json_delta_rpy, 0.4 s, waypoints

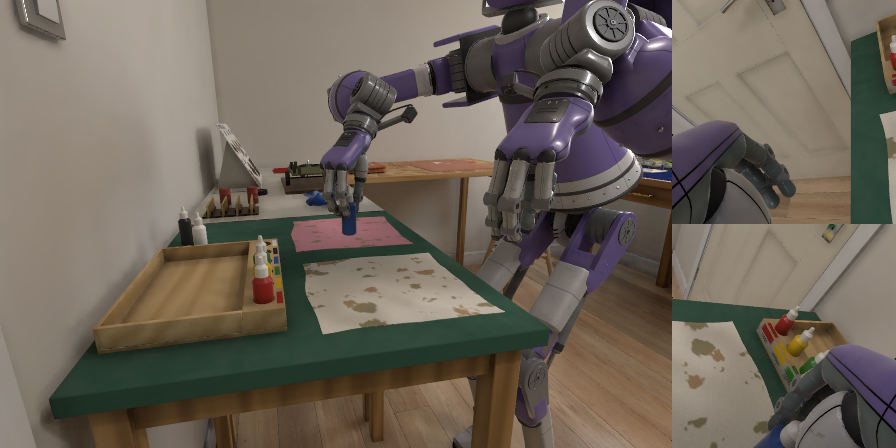R 517 37 108, -1 0 -100, 89 45 -1, 20, tips 15 29 124, 24 64 126, 6 64 125, -10 43 56. L 450 344 142, 0 0 -100, -94 -34 0, 43, tips 15 -18 124, 24 -76 125, 6 -76 125, -10 -41 66. Base. Camera 797 637 259, -38 -89 -26, -92 40 -3

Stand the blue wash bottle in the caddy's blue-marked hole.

{"right": {"position": {"x": 103.8, "y": 3.4, "z": -0.4}, "rotation": {"roll": 0.2, "pitch": -0.6, "yaw": -8.7}, "grip": 0.06, "thumb": {"thumb_x": 2.0, "thumb_y": 12.0, "thumb_z": -3.0}, "index": {"index_x": -1.0, "index_y": -7.0, "index_z": -2.0}, "middle": {"middle_x": 0.0, "middle_y": -4.9, "middle_z": -2.1}, "ring": {"ring_x": 0.0, "ring_y": -0.7, "ring_z": 0.4}}, "left": {"rotation": {"roll": -0.1, "pitch": 0.0, "yaw": 0.0}, "thumb": {"thumb_x": 0.1, "thumb_y": 0.2, "thumb_z": 0.0}, "ring": {"ring_x": 0.0, "ring_y": 0.1, "ring_z": -0.4}}, "base": {"forward": -0.1, "left": -0.2, "turn_left": 0.0}}
